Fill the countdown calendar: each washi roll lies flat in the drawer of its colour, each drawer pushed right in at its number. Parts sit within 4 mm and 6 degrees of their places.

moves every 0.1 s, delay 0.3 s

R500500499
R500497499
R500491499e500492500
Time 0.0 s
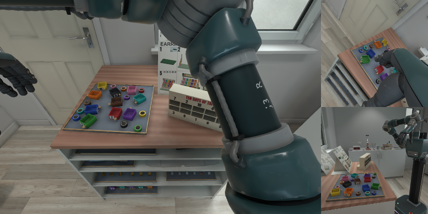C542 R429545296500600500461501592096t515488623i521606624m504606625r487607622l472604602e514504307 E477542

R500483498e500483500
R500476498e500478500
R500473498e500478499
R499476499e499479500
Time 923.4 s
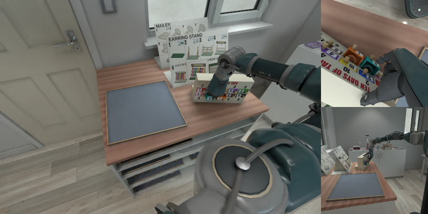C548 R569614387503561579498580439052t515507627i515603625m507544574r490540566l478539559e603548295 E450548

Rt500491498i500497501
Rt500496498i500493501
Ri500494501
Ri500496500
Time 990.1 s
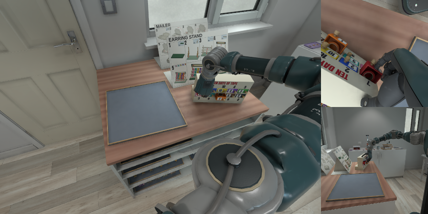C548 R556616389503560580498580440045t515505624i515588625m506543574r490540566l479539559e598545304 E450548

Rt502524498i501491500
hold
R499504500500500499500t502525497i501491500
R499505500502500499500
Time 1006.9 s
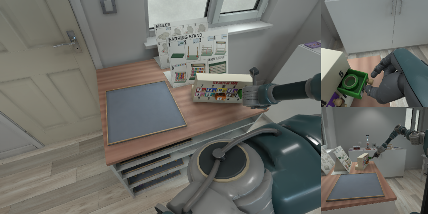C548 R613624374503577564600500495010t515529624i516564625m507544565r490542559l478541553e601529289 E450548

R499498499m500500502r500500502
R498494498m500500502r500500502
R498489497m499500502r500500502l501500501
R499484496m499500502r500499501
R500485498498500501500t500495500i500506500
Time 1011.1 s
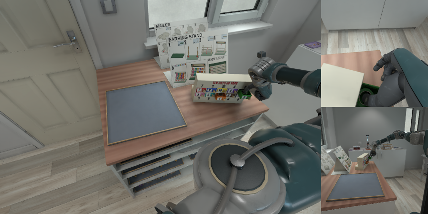C548 R619624384489591541597519483035t515512624i515581626m506543574r490540566l479539560e604544291 E450548

R498497498
R496490497e501501498
R493483495499501500500e502500494
R491481494499504501500
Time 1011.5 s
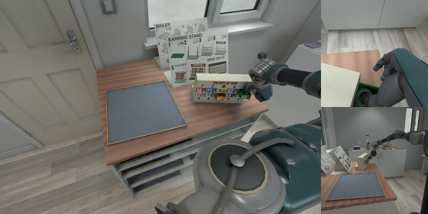C548 R619624383489591541597519483035t515512624i515581626m506543574r490540566l479539560e605544290 E450548

R491482494499508502500
R491483495498512503500
R491485496498514504500
R493489498498511503500
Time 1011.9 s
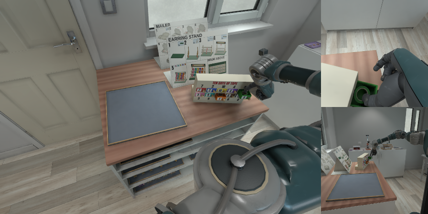C548 R617619381490591540596519481035t515512624i515581626m506543574r490540566l479539560e605544287 E450548

R496492499499507502500
R497496499
hold
R499500499500500500500
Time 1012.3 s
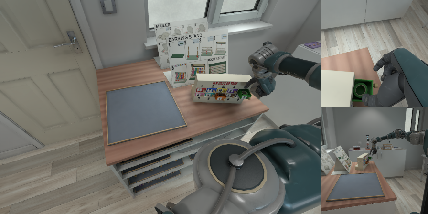C548 R615613380493592540590523464035t515512624i515581626m506543574r490540566l479539560e605542289 E450548

hold
R499499499t500498500i500502500
R498497500500503501500t500492500i500508500
R498496500499506502500
R498494500498510503500
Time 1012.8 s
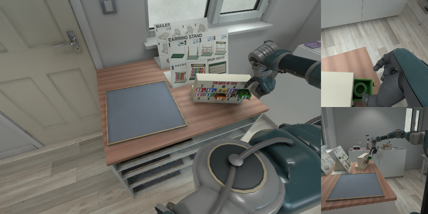C548 R614612380493592539589524461035t515512624i515581626m506543574r490540566l479539560e604542289 E450548

R498491501498514505500
R497489501499516506500e495507515
R497489501499517506500e495508514
R497489501499517506500
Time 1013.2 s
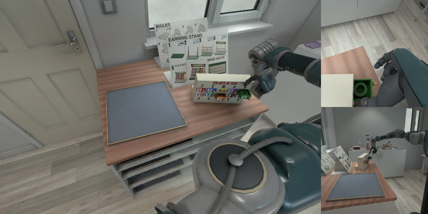C548 R614611380493592539585525454046t515505624i515589626m506543574r490540566l479539560e604542291 E450548

R496489502499517506500
R496490502499517506500
R496492502500517506500
R496496503501517506500
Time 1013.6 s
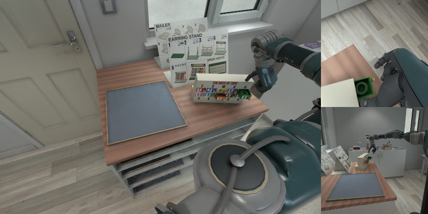C548 R613606380495592539569531435047t515504624i515589626m506543574r490540566l479539560e602544296 E450548

R495499503501517506500
R495503503501517507500
R495506502502517506500e495509512
R496508501502517506500e496510508
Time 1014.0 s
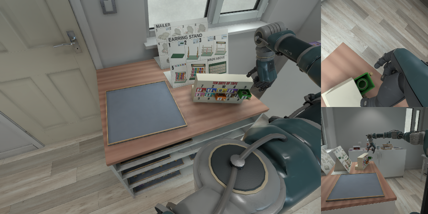C548 R612603382496592540547536420047t515504624i515589626m506543574r490540566l479539560e600545300 E450548

R497508501503517506500
R497509501503517505500
R497509500503515504500
R498506499502511504500
